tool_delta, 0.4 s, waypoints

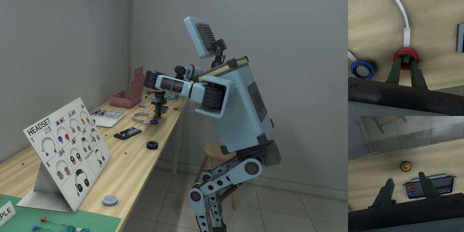R 71 490 2022, -1 100 0, -12 -1 -99, 56. L -52 552 1754, 0 100 0, 60 0 80, 22. Base. Camera 586, 3 30 95, 99 -10 0

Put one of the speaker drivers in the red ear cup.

R500500500500500500500 L500500461500499500500 B500500500
